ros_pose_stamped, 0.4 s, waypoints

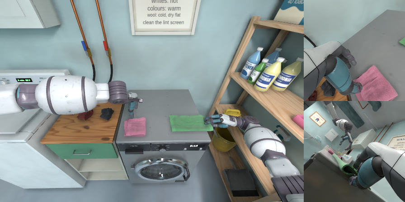R 690 -393 864, 24 78 -58, 0 60 80, 15, tips 22 39 154, 30 75 155, 6 74 155. L 683 115 997, 0 0 -100, -100 9 0, 60, tips 21 -18 153, 30 -98 154, 6 -98 155. Base. Head 0 40. Camera 160 0 1517, 76 0 -64, 0 -100 0
right_pose: {position: {x: 0.6900, y: -0.3927, z: 0.8636}, orientation: {x: 0.057, y: 0.887, z: 0.445, w: 0.109}}
right_gripper: {position: 0.0149}
right_thumb: {thumb_x: 0.0216, thumb_y: 0.0390, thumb_z: 0.1537}
right_index: {index_x: 0.0297, index_y: 0.0747, index_z: 0.1554}
right_middle: {middle_x: 0.0058, middle_y: 0.0737, middle_z: 0.1551}
left_pose: {position: {x: 0.6827, y: 0.1147, z: 0.9973}, orientation: {x: -0.676, y: 0.737, z: -0.001, w: 0.000}}
left_gripper: {position: 0.0599}
left_thumb: {thumb_x: 0.0210, thumb_y: -0.0180, thumb_z: 0.1528}
left_index: {index_x: 0.0302, index_y: -0.0983, index_z: 0.1545}
left_middle: {middle_x: 0.0056, middle_y: -0.0982, middle_z: 0.1545}
base: {forward: 0.0000, left: 0.0000, turn_left: 0.000}
head: {pan: 0.000, tilt: 0.700}

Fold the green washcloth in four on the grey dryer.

right_pose: {position: {x: 0.6902, y: -0.3891, z: 0.8700}, orientation: {x: 0.057, y: 0.887, z: 0.445, w: 0.109}}
right_gripper: {position: 0.0000}
right_thumb: {thumb_x: 0.0216, thumb_y: 0.0450, thumb_z: 0.1527}
right_index: {index_x: 0.0297, index_y: 0.0648, index_z: 0.1548}
right_middle: {middle_x: 0.0057, middle_y: 0.0660, middle_z: 0.1540}
left_gripper: {position: 0.0602}
left_thumb: {thumb_x: 0.0211, thumb_y: -0.0178, thumb_z: 0.1528}
left_index: {index_x: 0.0302, index_y: -0.0985, index_z: 0.1545}
left_middle: {middle_x: 0.0057, middle_y: -0.0983, middle_z: 0.1545}
